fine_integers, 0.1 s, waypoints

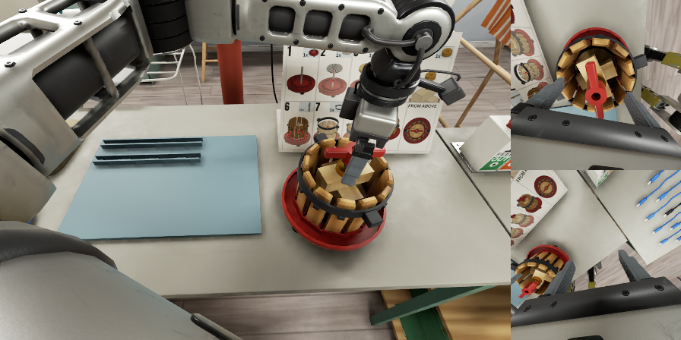R 560 -273 301, 0 0 -100, 0 -100 0, 80. L 449 4 198, 0 0 -100, -100 -8 0, 110. Base. Head 26 52. Camera 108 33 522, 56 27 -78, 43 -90 0
56045,-27257,30121,31392,-49,-41,7987,44867,434,19846,-23115,21235,15,10980,0,0,0,4486,9011

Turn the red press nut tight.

56015,-27227,30123,31422,0,2,7987,44935,525,19843,-23097,21256,27,10980,-9,18,5,4480,9010
